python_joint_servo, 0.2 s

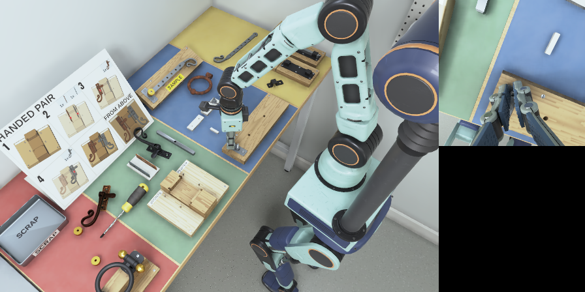R joints -3 16 16 131 -8 35 -20, 362 106 43, -1 0 -100, 71 -71 0, 8. Torso joints 363. Base. Camera -68 633 1045, 37 -41 -83, -74 -67 -1
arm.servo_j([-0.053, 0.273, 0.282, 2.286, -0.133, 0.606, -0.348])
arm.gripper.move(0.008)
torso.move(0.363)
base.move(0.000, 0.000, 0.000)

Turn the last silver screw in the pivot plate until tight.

arm.servo_j([-0.128, 0.270, 0.188, 2.282, -0.081, 0.604, 0.047])
arm.gripper.move(0.000)
